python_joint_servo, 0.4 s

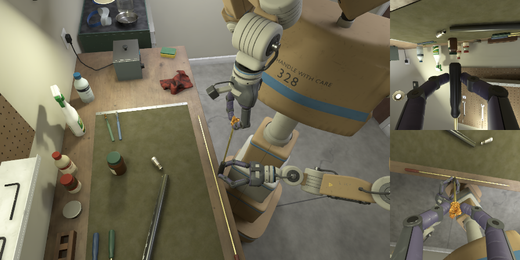R joints 142 7 -117 90 -70 52 -61, 371 -119 459, 1 2 -100, -62 -78 -2, 15, tips 0 -16 146, 0 16 146. L joints 56 14 -120 89 31 -14 -30, 372 -106 165, 41 -88 -25, 91 42 0, 13, tips 0 16 145, 0 -14 146. Torso joints 720. Camera 744 -20 918, -51 -29 -81, -55 83 5
right.servo_j([2.487, 0.115, -2.035, 1.566, -1.223, 0.903, -1.062])
right.gripper.move(0.015)
right.move_thumb(0.000, -0.016, 0.146)
right.move_index(0.000, 0.016, 0.146)
left.servo_j([0.983, 0.246, -2.096, 1.558, 0.540, -0.243, -0.531])
left.gripper.move(0.013)
left.move_thumb(0.000, 0.016, 0.145)
left.move_index(0.000, -0.014, 0.146)
torso.move(0.720)

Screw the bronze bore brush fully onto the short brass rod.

right.servo_j([2.486, 0.117, -2.034, 1.562, -1.225, 0.907, -0.219])
right.gripper.move(0.000)
right.move_thumb(0.000, -0.008, 0.142)
right.move_index(0.000, 0.003, 0.141)
left.servo_j([0.985, 0.247, -2.095, 1.563, 0.539, -0.246, -0.530])
left.gripper.move(0.000)
left.move_thumb(0.000, -0.010, 0.131)
left.move_index(0.000, 0.026, 0.120)
torso.move(0.719)
